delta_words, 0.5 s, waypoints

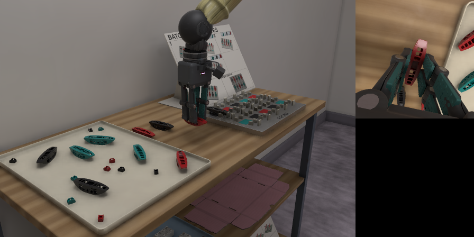R 43 323 889, -1 100 -1, -74 -1 -67, 23. Base. Camera 411, 0 35 93, 100 1 0

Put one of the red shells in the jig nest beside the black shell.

R right 97 down 1 away 183 ccw 7 close 23 B500500500
